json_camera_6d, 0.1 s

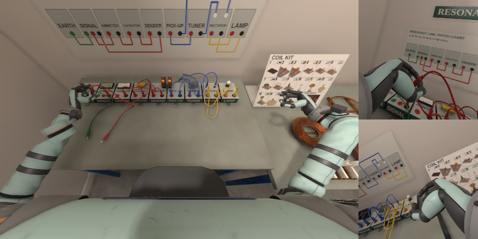R 410 -89 493, -85 -17 49, 42 -78 46, 11, tips 15 23 91, 14 56 91, 5 36 62. L -367 -128 519, 58 -50 64, 64 77 2, 0, tips 15 -30 89, 16 -47 90, 6 -38 52. Base. Head 0 55. Camera 578, 0 -50 -86
{"right": {"position": [0.410, -0.089, 0.493], "rotation": [-0.307, -0.599, -0.739, 0.424, -0.782, 0.457], "gripper": 0.011, "thumb": [0.015, 0.023, 0.091], "index": [0.014, 0.056, 0.091], "middle": [0.005, 0.036, 0.062]}, "left": {"position": [-0.367, -0.128, 0.519], "rotation": [0.500, -0.399, -0.768, 0.640, 0.768, 0.018], "gripper": 0.000, "thumb": [0.015, -0.030, 0.089], "index": [0.016, -0.047, 0.090], "middle": [0.006, -0.038, 0.052]}, "base": [0.000, 0.000, 0.000], "head": [0.001, 0.962]}

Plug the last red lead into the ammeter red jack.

{"right": {"position": [0.410, -0.089, 0.493], "rotation": [-0.308, -0.599, -0.739, 0.424, -0.782, 0.457], "gripper": 0.011, "thumb": [0.015, 0.023, 0.091], "index": [0.014, 0.056, 0.092], "middle": [0.005, 0.037, 0.061]}, "left": {"position": [-0.367, -0.131, 0.521], "rotation": [0.478, -0.407, -0.778, 0.662, 0.750, 0.015], "gripper": 0.000, "thumb": [0.018, -0.049, 0.077], "index": [0.020, -0.030, 0.078], "middle": [0.005, -0.038, 0.052]}, "base": [0.000, 0.000, 0.000], "head": [0.000, 0.960]}
